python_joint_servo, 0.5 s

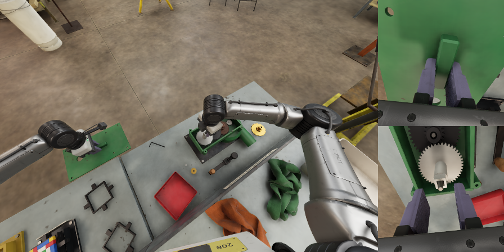R joints 69 39 -81 117 74 -93 -36, 437 -136 218, 0 0 -100, -92 -39 0, 36. L joints 81 70 -98 111 80 -76 -24, 446 381 194, 0 0 -100, -92 -38 0, 18. Torso joints 405. Base. Camera 220 -11 753, 42 -8 -90, -18 -98 0
right.servo_j([1.212, 0.679, -1.412, 2.047, 1.293, -1.631, -0.636])
right.gripper.move(0.036)
left.servo_j([1.406, 1.213, -1.709, 1.946, 1.405, -1.322, -0.422])
left.gripper.move(0.018)
torso.move(0.405)
base.move(0.000, 0.000, 0.000)

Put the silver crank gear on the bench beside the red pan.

right.servo_j([1.147, 0.671, -1.451, 2.003, 1.209, -1.570, -0.661])
left.servo_j([1.410, 1.214, -1.707, 1.946, 1.408, -1.326, -0.424])
left.gripper.move(0.000)
